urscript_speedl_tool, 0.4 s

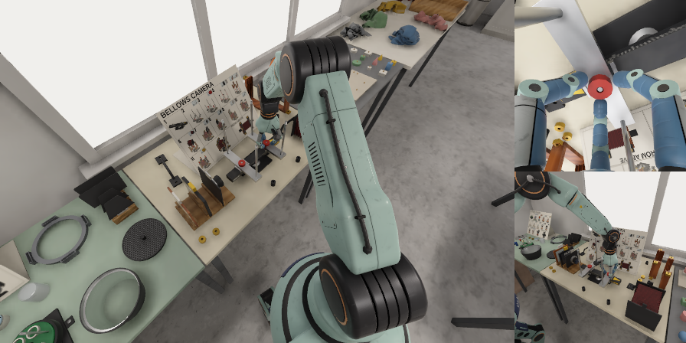R 40 687 625, -1 100 0, -99 -1 15, 34, tips 0 -25 146, 22 12 146, -21 13 146. Base. Camera 771, 0 83 56, 100 0 0

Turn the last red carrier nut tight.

speedl(in_tool([0.000, 0.000, -0.003, 0.00, 0.00, 0.00]), a=5)
rq_move(209)
set_thumb([0.000, 0.005, 0.002])
set_index([-0.013, -0.009, 0.001])
set_middle([0.008, -0.004, 0.001])
set_base([0.000, 0.000, 0.000])
